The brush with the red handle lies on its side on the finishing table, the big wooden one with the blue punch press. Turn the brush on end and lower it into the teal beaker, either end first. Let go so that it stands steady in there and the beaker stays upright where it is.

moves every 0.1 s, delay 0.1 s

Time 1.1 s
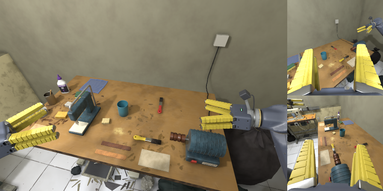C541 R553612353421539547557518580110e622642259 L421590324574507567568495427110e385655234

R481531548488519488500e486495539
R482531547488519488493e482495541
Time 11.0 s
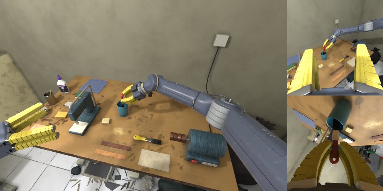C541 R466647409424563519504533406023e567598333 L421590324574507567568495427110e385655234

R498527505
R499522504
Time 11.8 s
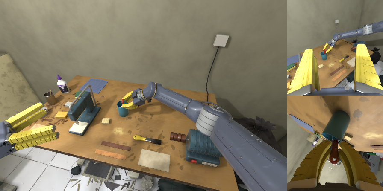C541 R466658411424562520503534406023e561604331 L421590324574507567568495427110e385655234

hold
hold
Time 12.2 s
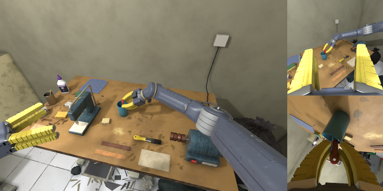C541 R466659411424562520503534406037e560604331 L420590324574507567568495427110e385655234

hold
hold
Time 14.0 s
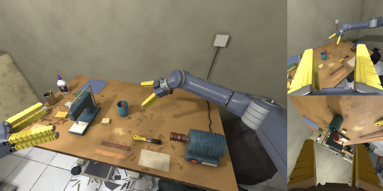C541 R497634403425563520503533406110e599591327 L421590324574507567568495427110e385655234

hold
hold
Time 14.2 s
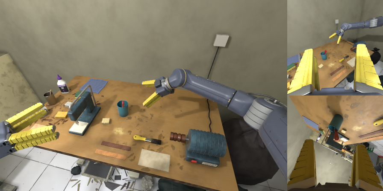C541 R497633403424563519503533406110e599591327 L421590324574507567568495427110e385655234

hold
hold
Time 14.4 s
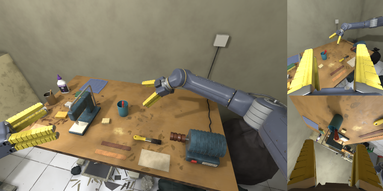C541 R497633403424563519503533406110e599591327 L421590324574507567568495427110e385655234

hold
hold
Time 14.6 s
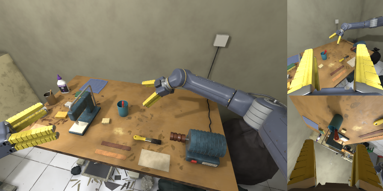C541 R497633403424563519503533406110e599591327 L421590324574507567568495427110e385655234

hold
hold
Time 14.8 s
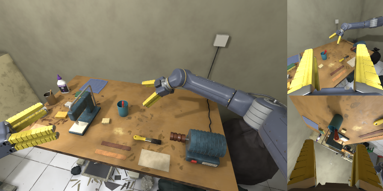C541 R497633403424563519503533406110e599591327 L421590324574507567568495427110e385655234

hold
hold
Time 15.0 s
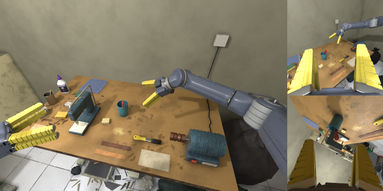C541 R497633403424563519503533406110e599591327 L421590324574507567568495427110e385655234

done
